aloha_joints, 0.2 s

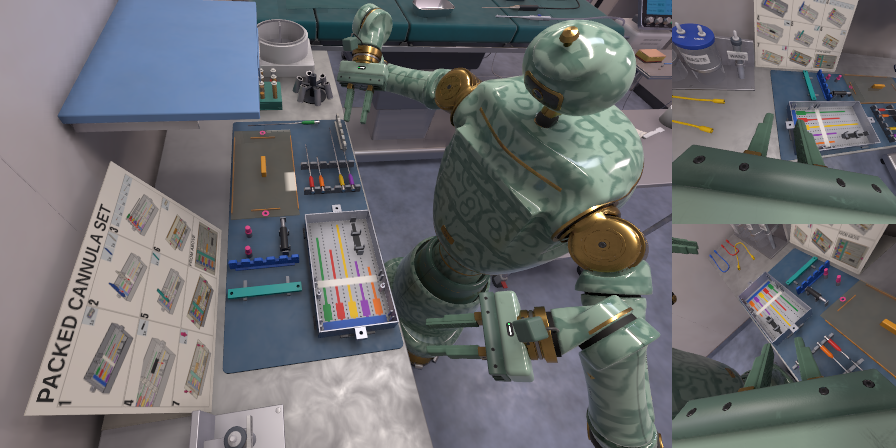R joints 42 64 13 136 -106 109 -22, 383 -248 252, 38 63 -68, 75 -63 -18, 30. L joints 44 57 5 138 -139 109 -13, 466 270 242, 70 -39 -60, -48 -88 2, 30. Torso joints 256. Base. Camera 698 327 727, -27 -51 -82, -93 36 9
[0.776, 0.988, 0.082, 2.404, -2.423, 1.907, -0.219, 0.27, 0.725, 1.121, 0.220, 2.367, -1.848, 1.901, -0.388, 0.27, 0.256, 0.000, 0.000, 0.000]

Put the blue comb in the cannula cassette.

[0.952, 0.916, -0.236, 2.407, -2.612, 1.921, -0.076, 0.27, 0.769, 1.185, 0.216, 2.382, -1.962, 1.893, -0.195, 0.27, 0.256, 0.000, 0.000, 0.000]
